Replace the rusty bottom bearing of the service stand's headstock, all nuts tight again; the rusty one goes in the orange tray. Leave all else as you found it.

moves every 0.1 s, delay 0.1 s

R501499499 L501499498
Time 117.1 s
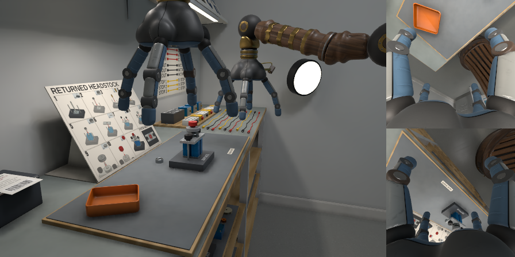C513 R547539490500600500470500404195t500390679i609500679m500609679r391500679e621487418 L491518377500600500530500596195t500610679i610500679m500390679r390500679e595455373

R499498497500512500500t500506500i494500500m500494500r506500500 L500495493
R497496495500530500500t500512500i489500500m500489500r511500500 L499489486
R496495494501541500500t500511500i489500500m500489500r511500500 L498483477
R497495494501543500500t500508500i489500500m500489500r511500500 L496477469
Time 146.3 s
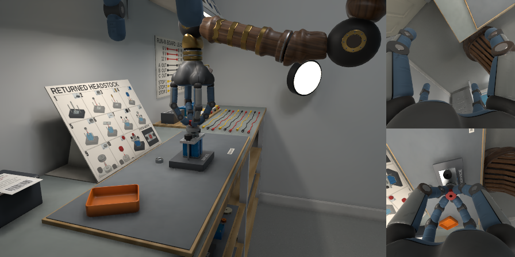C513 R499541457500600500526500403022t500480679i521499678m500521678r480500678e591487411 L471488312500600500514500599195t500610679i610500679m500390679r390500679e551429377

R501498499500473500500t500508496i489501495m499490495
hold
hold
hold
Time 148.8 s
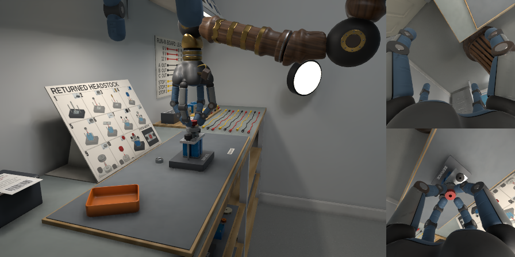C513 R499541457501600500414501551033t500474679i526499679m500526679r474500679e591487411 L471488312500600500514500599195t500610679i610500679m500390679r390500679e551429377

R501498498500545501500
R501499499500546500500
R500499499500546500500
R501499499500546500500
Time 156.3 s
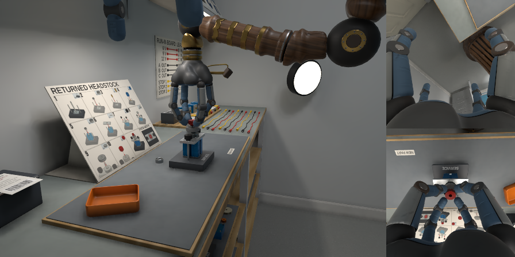C513 R499541457501600500406501465032t500475678i526500679m500526679r474500679e591487411 L471488312500600500514500599195t500610679i610500679m500390679r390500679e551429377

R501499499500545500500
R501499498500545500500
R501499498500546500500
R501499499500546501500
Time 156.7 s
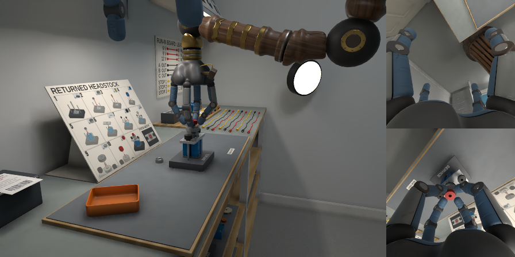C513 R499541457501600500406501534032t500475678i526500679m500526679r474500679e591487411 L471488312500600500514500599195t500610679i610500679m500390679r390500679e551429377

R501498499500546501500
R501498499500546500500
R501499499500546500500
R501499499500546500500
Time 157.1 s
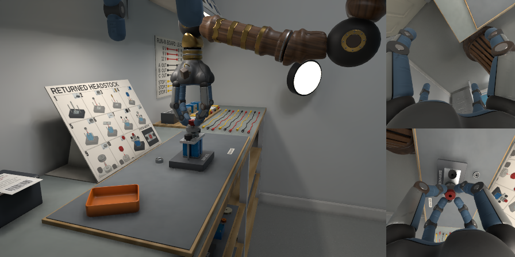C513 R499541457500600500451500587032t500475678i526500679m500526679r474500679e591487411 L471488312500600500514500599195t500610679i610500679m500390679r390500679e551429377

R501499499500546500500
R501499499500546501500
R501499499500546501500
R501499499500545500500
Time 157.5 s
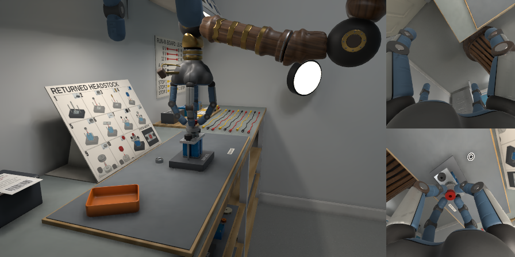C513 R499541457500600500520501598032t500475678i526500679m500526679r474500679e591487411 L471488312500600500514500599195t500610679i610500679m500390679r390500679e551429377

R501499498500545500500
R501499498500546500500
R501499499500546500500
R500499499501546500500
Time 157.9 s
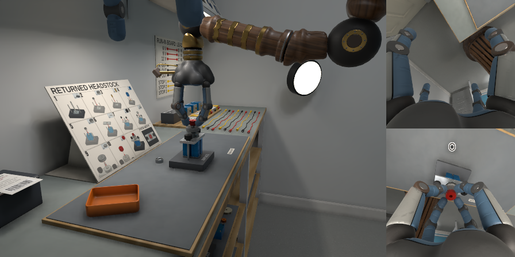C513 R499541457500600499579500561032t500475678i526500679m500526679r474500679e591487411 L471488312500600500514500599195t500610679i610500679m500390679r390500679e551429377

R501499499501546500500
R501498499500543501500
R501498499500526501500t500499500
R501499499500508500500
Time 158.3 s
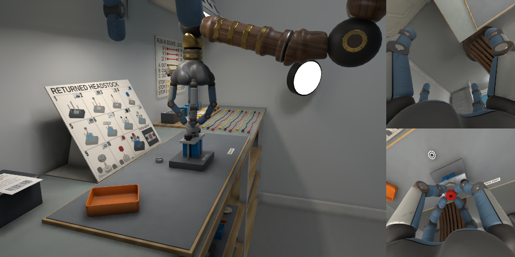C513 R499541457500600500600500505032t500475678i526500679m500526679r474500679e592487411 L471488312500600500514500599195t500610679i610500679m500390679r390500679e551429377

hold
hold
Rt500502500i496500499m500498500r503500500
Rt500504500i494500499m500495500r505500500
R501499498500499500500i495500500r505500500
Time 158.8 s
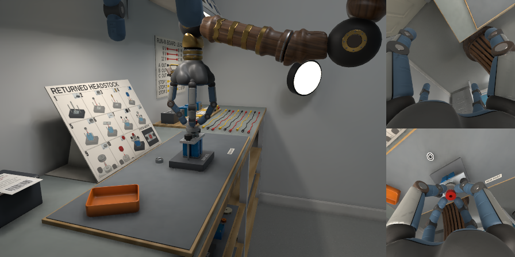C513 R499541457500600500600500498032t500474678i526500679m500526679r474500679e591487411 L471488312500600500514500599195t500610679i610500679m500390679r390500679e551429377

R501499498500498500500t500504500i495500500m500495500r505500500
R501499498500495500500t500504501i500501500m499500500r501500500
R500499498500490500500t500502500
R500500499500476500500t500502498i493500497m500493497r506501497
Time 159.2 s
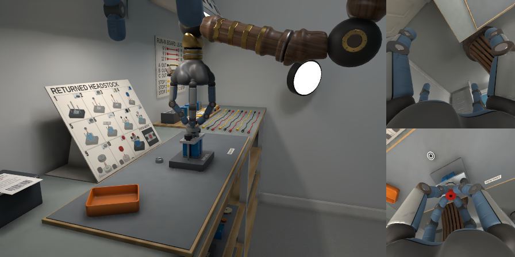C513 R499541457500600500600500502025t500478679i523500680m500523680r478500680e591487411 L471488312500600500514500599195t500610679i610500679m500390679r390500679e551429377

R501500499500461500500t500504496i488499494m501487494r511501494
R501499499500455500500t500506496i485499493m502484492r514501493
R501499499500454501500m502486493
R500498499500454501500i487499494r513503494
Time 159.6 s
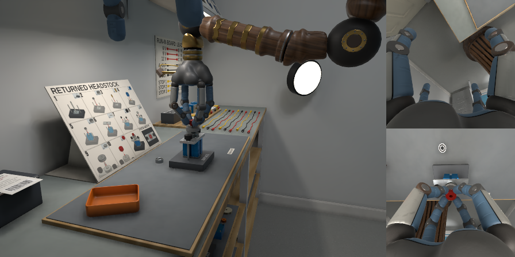C513 R499541457500600500590500543024t500479678i521500679m499522679r479499679e591487411 L471488312500600500514500599195t500610679i610500679m500390679r390500679e551429377

R500498499500454500500
R500499499500454500500
R500499499500454500500m503487494
R500498499500454501500
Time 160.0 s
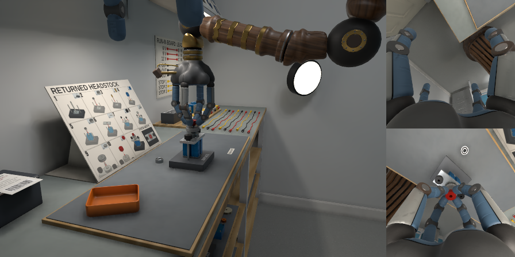C513 R499541457500600499540500592023t500479678i521500679m499522679r479499679e591487411 L471488312500600500514500599195t500610679i610500679m500390679r390500679e551429377

R500499499500454501500
R500499499500454500500
R500499499500454500500
R499499499500454500500r513505494
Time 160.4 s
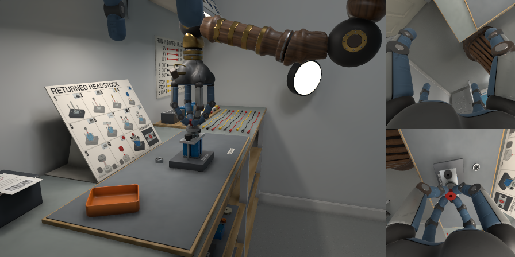C513 R499541457500600499462501593023t500479678i521499679m499522679r479499679e591487411 L471488312500600500514500599195t500610679i610500679m500390679r390500679e551429377

R499499498500454500500
R500499498500454500500
R500499498500454500500
R500499498500454500500
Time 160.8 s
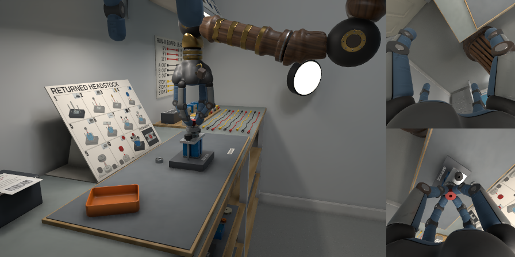C513 R499541457501600500411501546023t500479678i521499679m500521679r479499679e591487411 L471488312500600500514500599195t500610679i610500679m500390679r390500679e551429377

R500499498500454500500
R500499498500454500500
R500499498500454500500
R500499498500454500500
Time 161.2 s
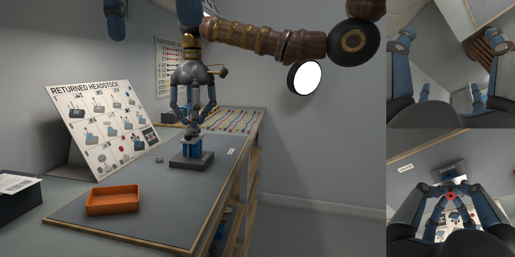C513 R499541457501600500403501477023t500479678i521498679m500521679r479499679e591487411 L471488312500600500514500599195t500610679i610500679m500390679r390500679e551429377

R500499498500454500500
R500499498500454500500
R501499498500454500500i487503493m502488494
R501499498500454500500
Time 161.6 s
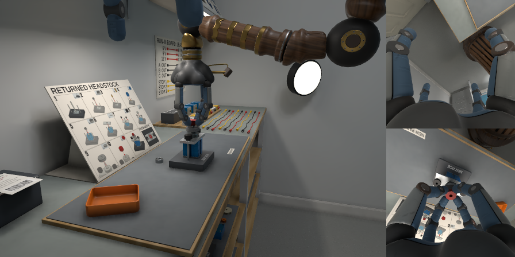C513 R499541457501600500442501419023t500479678i522497679m502521679r480500679e591487411 L471488312500600500514500599195t500610679i610500679m500390679r390500679e551429377

R501499498500454500500
R501499498500454500500i486504493m500488494r511502494
R501499498500455500500
R501499498500455500500
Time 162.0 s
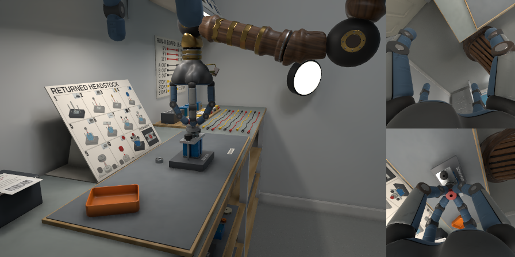C513 R499541457501600500509500400023t500479678i522498680m502522679r480501679e591487411 L471488312500600500514500599195t500610679i610500679m500390679r390500679e551429377

R501499499500457501500
R501497499500473501500
R501495499
R501496499i485504492m499487493r511501494
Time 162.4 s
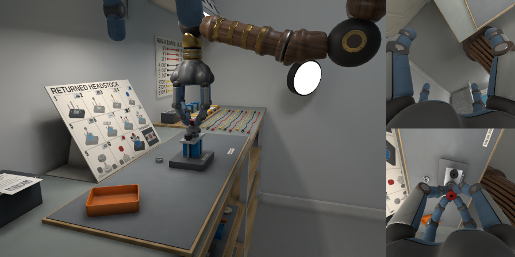C513 R499540457500600500562500422023t500479678i522498680m502522679r480500679e592487411 L471488312500600500514500599195t500610679i610500679m500390679r390500679e551429377

Rt500503499i489504495m499491496r507500497
Ri489504495
Rm500490495
R501497499500501500500r508502496
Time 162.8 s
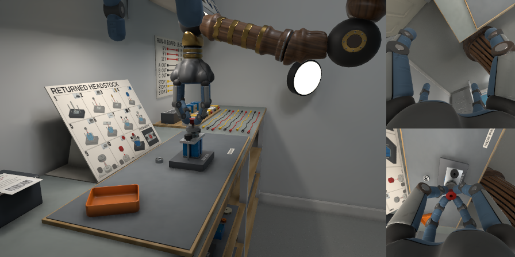C513 R499540457500600500563500422024t500479678i522500679m501522679r479499679e592487411 L471488312500600500514500599195t500610679i610500679m500390679r390500679e551429377

R501487498500505500500
R502479494500510500500
R507487480500517500500i488502494m502489494r509502495
R513500465500523500500t500504498i487502494m502488494r510502495
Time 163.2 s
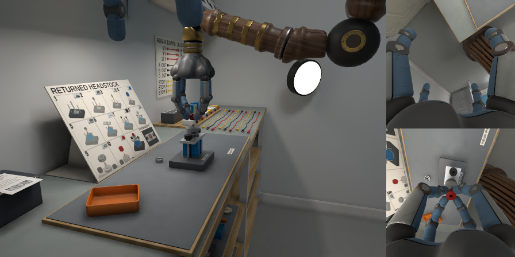C513 R499536456500600500558500419024t500479678i522500679m500522679r479499679e591487411 L471488312500600500514500599195t500610679i610500679m500390679r390500679e551429377

R516514457500525500500t500505497i486502493m502487493r511503494
R516523455500525500500t500506497m501486493
R515530456500525499500m501487493
R513533460499526500500i486503493r511502494
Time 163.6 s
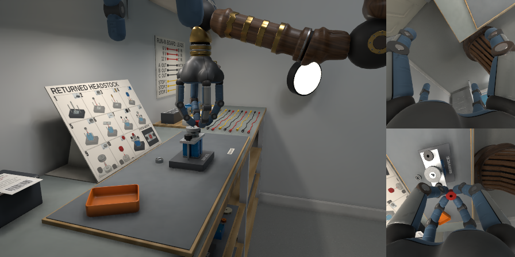C513 R504538441500600501527501404023t500479678i522500679m501522679r480500679e603488406 L471488312500600500514500599195t500610679i610500679m500390679r390500679e551429377

R511536467499526500500e519500497
R510538473500525500500
R507537482500525500500
R504533490500524501500
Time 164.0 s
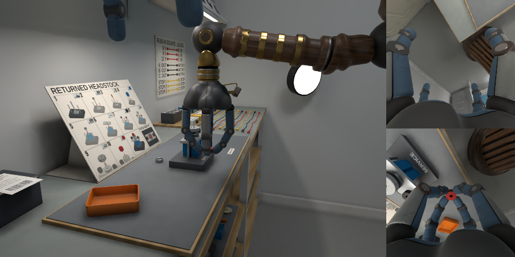C513 R510556424501600501483501401023t500480678i522500679m501522679r480500679e612488404 L471488312500600500514500599195t500610679i610500679m500390679r390500679e551429377

R503528494500518501500
R502522497500511501500
R501515499
R501509499
